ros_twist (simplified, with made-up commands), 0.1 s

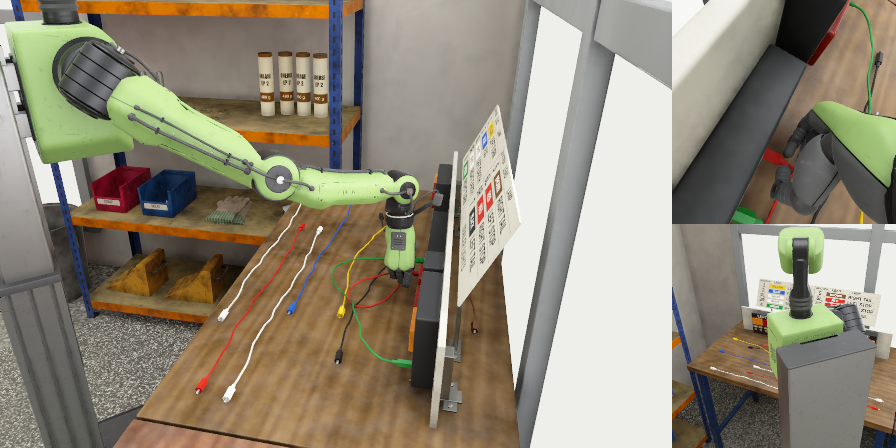R 638 -331 38, 44 26 -86, -63 -59 -50, 4, tips 18 33 106, 18 61 108, 6 43 73, -10 40 65. Base. Camera -90 -1157 697, 48 76 -44, 84 -54 0

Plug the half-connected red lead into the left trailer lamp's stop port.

twist: {linear: {x: -0.011, y: 0.013, z: 0.033}, angular: {x: 0.03, y: 0.13, z: 0.08}}
gripper: {position: 0.006}
thumb: {thumb_x: -0.001, thumb_y: -0.018, thumb_z: -0.003}
index: {index_x: 0.003, index_y: 0.009, index_z: -0.002}
middle: {middle_x: 0.000, middle_y: 0.000, middle_z: 0.000}
ring: {ring_x: 0.000, ring_y: 0.000, ring_z: 0.000}
cmd_vel: {linear: {x: 0.000, y: 0.000}, angular: {z: 0.00}}
